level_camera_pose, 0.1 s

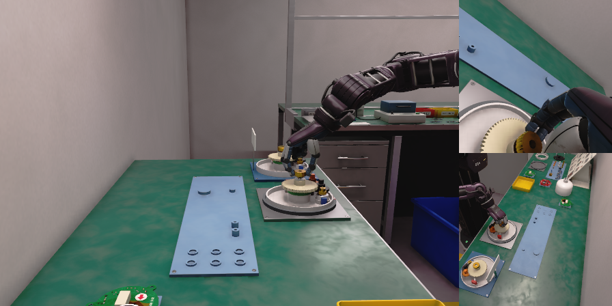R 160 251 824, 0 100 0, -98 0 22, 22, tips 12 22 104, 19 57 105, 5 57 105, -8 34 49, -18 34 44. Base. Camera 332, 0 24 97, 100 1 0
R540563456500600500402500522022t500500500i500500500m500500500r500500500l500500500 B500500500

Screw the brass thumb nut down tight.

R540563456500600500405500531022t500499500i501501500m499501500r500500501
